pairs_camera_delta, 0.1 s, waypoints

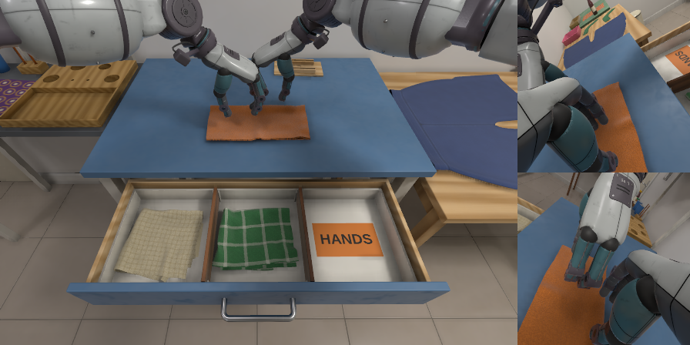R 31 -224 716, 0 64 77, -98 -16 14, 50, tips 21 23 154, 30 93 154, 6 93 155. L -47 -168 669, -1 64 77, -98 16 -14, 50, tips 21 -23 153, 30 -93 155, 6 -93 154. Base. Head 0 50. Camera 599, 0 -64 -77

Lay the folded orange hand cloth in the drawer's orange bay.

R: position x=-30 y=-1 z=+14 rotation rx=+0.0 ry=-5.5 rz=-6.5 grip=-1 thumb thumb_x=+0 thumb_y=+0 thumb_z=+0 middle middle_x=+0 middle_y=+0 middle_z=+0 | L: position x=+30 y=+14 z=+1 rotation rx=+0.0 ry=+5.8 rz=+6.9 grip=+1 thumb thumb_x=+0 thumb_y=+0 thumb_z=+0 index index_x=+0 index_y=+0 index_z=+0 middle middle_x=+0 middle_y=+0 middle_z=+0 | base forward=+0 left=+0 turn_left=+0.0 | head pan=+0.0 tilt=-0.1
